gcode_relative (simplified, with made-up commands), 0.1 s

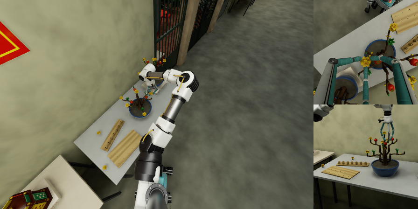R 114 -751 366, 0 0 -100, 100 4 0, 31, tips 0 -22 198, 19 11 199, -18 11 199. Base. Head -83 58. Camera -22 -83 1255, 6 -52 -85, -99 -12 0

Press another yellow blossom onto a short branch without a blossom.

G91 G1 X0.0 Y0.0 Z0.0 A0.0 B0.0 C0.0 S16.3
